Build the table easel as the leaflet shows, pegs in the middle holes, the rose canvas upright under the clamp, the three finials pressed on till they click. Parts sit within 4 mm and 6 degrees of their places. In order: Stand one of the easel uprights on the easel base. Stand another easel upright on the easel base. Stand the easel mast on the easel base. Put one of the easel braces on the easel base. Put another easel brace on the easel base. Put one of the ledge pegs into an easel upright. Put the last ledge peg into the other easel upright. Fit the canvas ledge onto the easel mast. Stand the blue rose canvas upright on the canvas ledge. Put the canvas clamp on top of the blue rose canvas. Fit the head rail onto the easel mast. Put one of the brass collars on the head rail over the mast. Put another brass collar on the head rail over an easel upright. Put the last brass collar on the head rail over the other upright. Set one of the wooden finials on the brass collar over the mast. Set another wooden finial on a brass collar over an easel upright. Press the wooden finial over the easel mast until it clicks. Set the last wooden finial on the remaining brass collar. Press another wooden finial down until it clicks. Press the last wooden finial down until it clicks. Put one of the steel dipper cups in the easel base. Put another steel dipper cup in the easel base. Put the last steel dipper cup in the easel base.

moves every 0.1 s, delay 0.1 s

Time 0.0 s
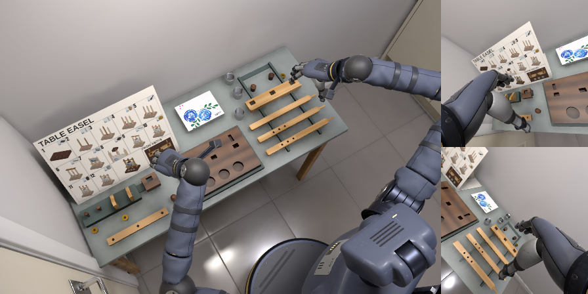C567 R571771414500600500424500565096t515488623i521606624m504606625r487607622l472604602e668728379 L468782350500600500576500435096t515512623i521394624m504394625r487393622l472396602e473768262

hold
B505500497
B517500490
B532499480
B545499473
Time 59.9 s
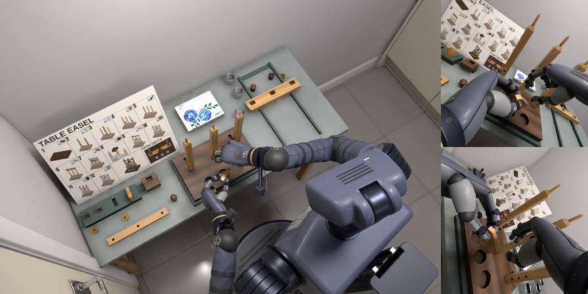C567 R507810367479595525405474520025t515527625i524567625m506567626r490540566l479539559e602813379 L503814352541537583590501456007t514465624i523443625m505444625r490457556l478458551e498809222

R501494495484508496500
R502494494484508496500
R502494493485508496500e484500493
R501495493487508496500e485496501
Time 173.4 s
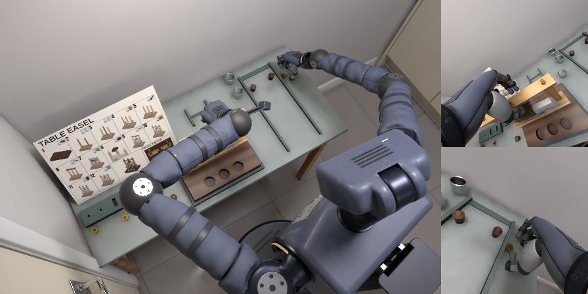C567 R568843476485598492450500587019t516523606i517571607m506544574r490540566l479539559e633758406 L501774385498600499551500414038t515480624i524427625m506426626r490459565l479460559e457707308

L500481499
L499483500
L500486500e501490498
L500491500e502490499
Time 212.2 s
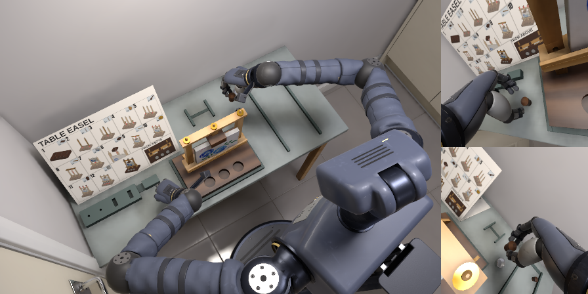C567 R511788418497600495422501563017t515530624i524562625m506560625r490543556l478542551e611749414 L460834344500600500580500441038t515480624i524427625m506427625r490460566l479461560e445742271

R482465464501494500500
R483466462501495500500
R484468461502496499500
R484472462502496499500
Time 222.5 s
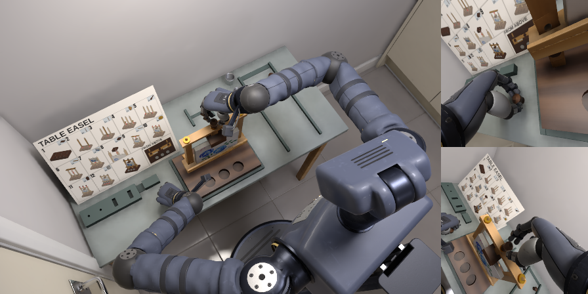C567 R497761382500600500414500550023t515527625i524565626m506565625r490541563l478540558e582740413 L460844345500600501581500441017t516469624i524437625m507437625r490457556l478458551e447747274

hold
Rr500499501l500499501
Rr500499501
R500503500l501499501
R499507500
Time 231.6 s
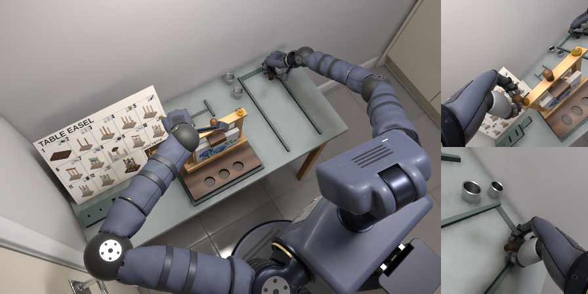C567 R555844475500600500420500560021t515528625i524562626m506565625r490540566l478539559e622761407 L476761370500600500528500404017t515469624i523437626m506437625r490457556l478458551e446697275

Rm500495500
Rm500495500
Rt501503500i499497500m500500499
Rt501509499i499495500m500499499r500500498l501500499
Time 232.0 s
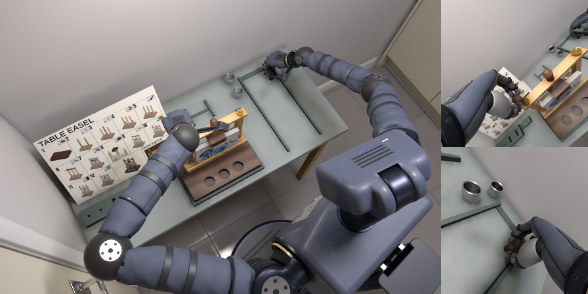C567 R555844475500600500420500560020t515526624i524561625m506561626r490540566l478539559e622761407 L476761370500600500528500404017t515469624i523437626m506437625r490457556l478458551e446697275

Rt501513497i499494498m500497498r500500497l501500497
Rt500511498
Rt500508498i499495498m500497498r500500497l501500497 L500503500
Rm500497499r500500497 L500506501500501499500
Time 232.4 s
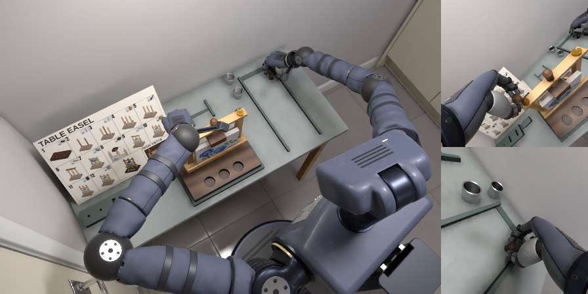C567 R555844475500600500420500560017t514529624i524560625m506562625r490540563l479539557e622761407 L475761370500600500528500404017t515469624i523437626m506437625r490457556l478458551e446697275

Rt501507498l500500498 L500506501
Rr500500497l500500498 L500505500
L500505499
Rr500501497l500501498 L500505499
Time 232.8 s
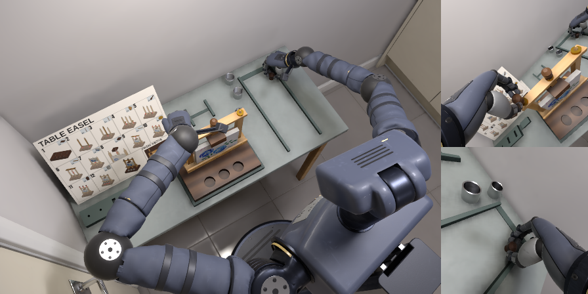C567 R555844475500600500420500560017t514528624i524560625m506562625r490540560l479539554e622761407 L476763370501600500527500404017t515469624i523437626m506437625r490457556l478458551e446699275

L500506500t500490497i499506498
L500506500
Rr499501499l500501499 L500504500
hold
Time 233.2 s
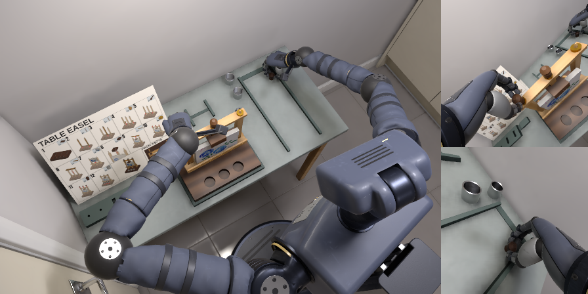C567 R555844475500600500420500560017t514528624i524560625m506562625r490541558l479540552e622761407 L475766370501600500527500404017t515469624i523438625m506437625r490457556l478458551e445700276

hold
Rr500502499l500501499 Lt500492498i499504499m500504499
Lt500497500i500501500m500501500
Lt500501500i500499500m500499500
Lt500502500i500498500m500498500
Lt500503500i500497500m500497500
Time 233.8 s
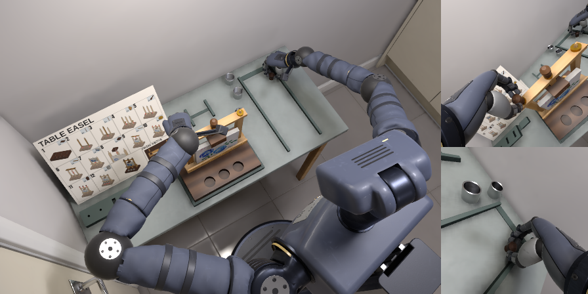C567 R555844475500600500420500560017t514528624i524560625m506562625r490543556l478542551e622761407 L476766370501600500527500404018t515470625i523437626m506437625r490457556l478458551e445700276

Lt500504500i500496500m500496500
Lt500504500i500495500m500496500r500500503l500501503
Lr500501503
Lr500502507l501502506
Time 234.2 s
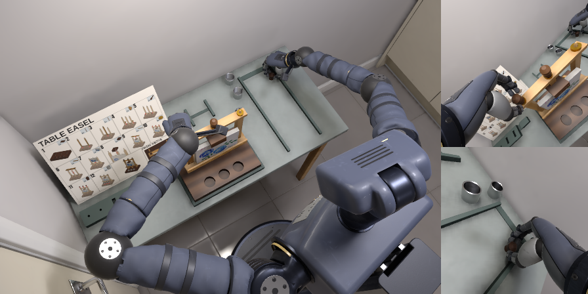C567 R555844475500600500420500560017t514528624i524560625m506562625r490543556l478542551e622761407 L476766370501600500527500404027t515475625i523433626m506432625r490457556l478459551e445700276

Lr500501504l501501503
L500499500
L500494500r500500502l500500502
L500489499
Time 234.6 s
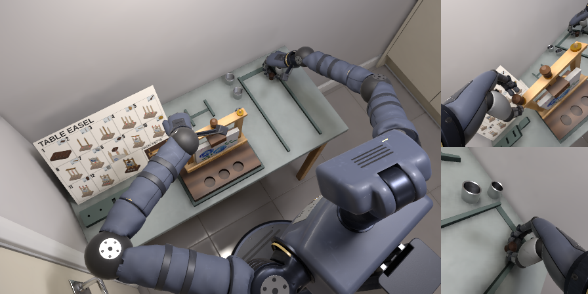C567 R555844475500600500420500560017t514528624i524560625m506562625r490543556l478542551e622761407 L476766370501600500527500404030t515476625i523431626m506431625r490459562l478460556e445700276

L500488498r500500502
L501489497r500500502l500500502
L501493498
L500498499l501500501
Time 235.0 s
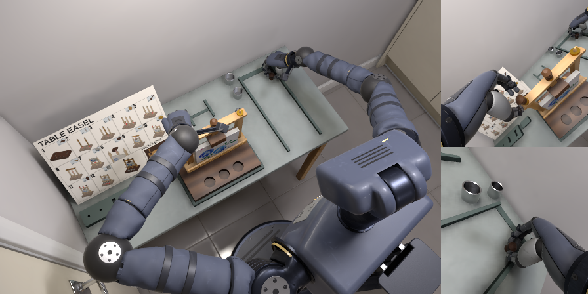C567 R555844475500600500420500560017t514528624i524560625m506562625r490543556l478542551e622761407 L476761369501600500527500404030t515476625i523431626m506431625r490459565l478461559e445698274

Lr500501501
Lt500495500i500505500m501504500
Lt500494500m501505500
Lt500494500i500506500m500505500
Lt500495500i500506500m500505500
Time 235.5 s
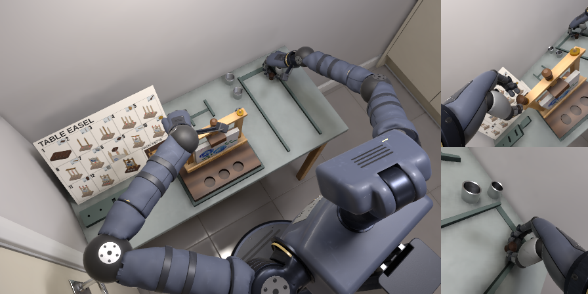C567 R555844475500600500420500560017t514528624i524560625m506562625r490543556l478542551e622761407 L476761369501600500527500404021t515471625i523435626m507435625r490460566l479461559e445698274

Lt500495500i500506500m500505500
Lt500495500i500506500m500505500
Rt502507499 Lt500495500i500506500m500505500
Lt500495500i500506500m500505500
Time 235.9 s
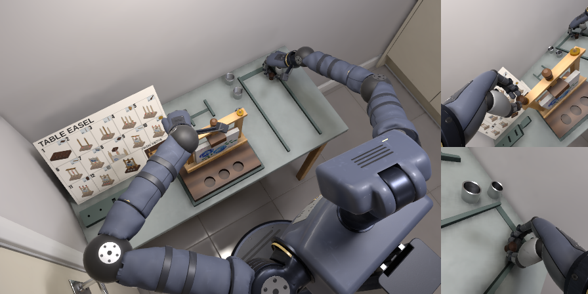C567 R555844475500600500420500560017t514528624i524560625m506562625r490543556l478542551e622761407 L476761369501600500527500404009t515466625i524442626m506441625r490460566l479461559e445698274

Lt500495500i500506500m500505500
Lt500495500i500505500m500506500
Li500502499m500501499
Lt501489496i499507497m499506497r500500499l500500499
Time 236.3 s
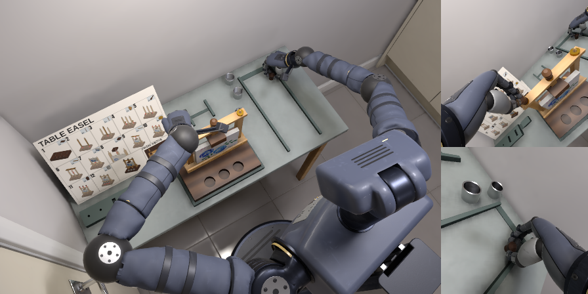C567 R555844475500600500420500560018t515528624i524560625m506561625r490543556l478542551e622761407 L476761369501600500527500404000t515460625i524448626m506448626r490460566l479461559e445698274

Lt502478491i497511495m499510495r500500497l500500498
Lt504472487i496512494m499513494l500500497
Lt503484494i498505498m500506498r500500497l501499497
Lt502493498i501500500m499501500r500500497
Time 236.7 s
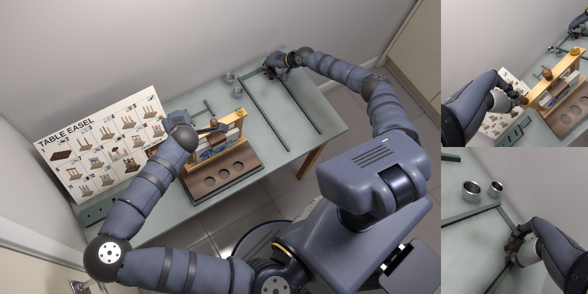C567 R555844475500600500420500560018t515528624i524560625m506561625r490543556l478542551e622761407 L476761369501600500527500404000t513458624i521453624m508450624r490460563l479460557e445698274

Lt501498499i504497501m498499501r500500497l500499498
Lr500499498l500500498
Lr500499500l500501500
Lr500499501l500501501
Lm500501499l500500502
Lt501496499l500500501
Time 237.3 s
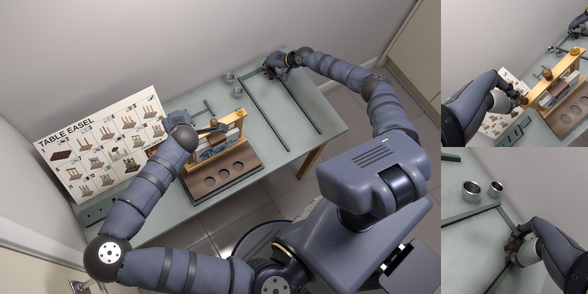C567 R555844475500600500420500560018t515528624i524560625m506561625r490543556l478542551e622761407 L476761369501600500527500404000t514459624i524452625m506449625r490459561l479460555e445698274

hold
Li500498500
hold
Rt500508498m500498499
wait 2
Li501498500l500500499
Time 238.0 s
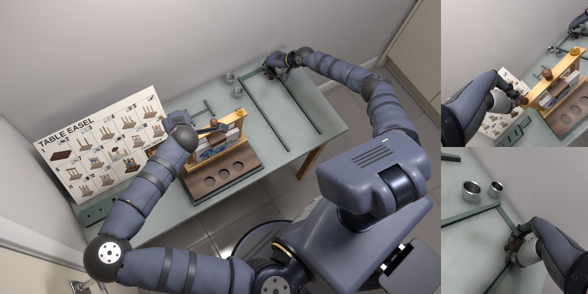C567 R555844475500600500420500560017t515528624i524560625m506562625r490543556l478542551e622761407 L476761369501600500527500404000t514459624i523452625m506449625r490459561l478460556e445698274

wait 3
Ll501500500
Lt500497499l501500501
Lm500502500
hold
hold
Lr500500501
Ll500500501
hold
L500501500500500501500
L500503500
L500506499500499501500
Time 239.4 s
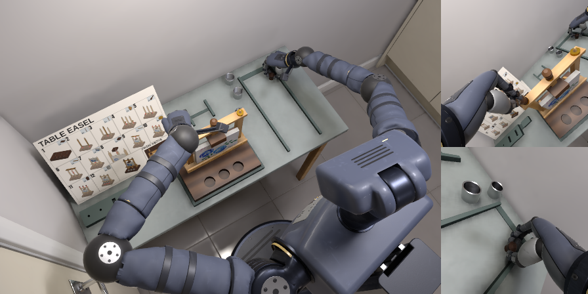C567 R555844475500600500420500560017t514528624i524560625m506562625r490543556l478542551e622761407 L476761369501600500527500404000t514459624i524452625m506450625r490459562l479460557e445698274

L500507499r500500501
L500510499499500500500t501497499m501500500e500501502
L499513499i501497501e500502503
L498515499t502487495i500501499m500503498
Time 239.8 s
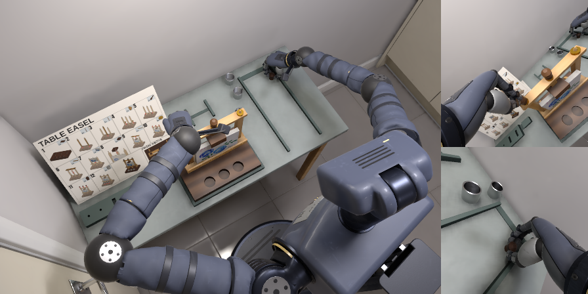C567 R555844474500600500420500560017t514528624i524560625m506562625r490543556l478542551e622761407 L476762369499600501527501404000t513460624i523453624m506451624r490459563l479460557e446698275

Lt503475489i498506496m499509495r499500498l500500499
Lt506463479i495515492m498514491r499500497l500500498
Lt505465481i495512493m499513492
Lt505466481r500500497l501499498
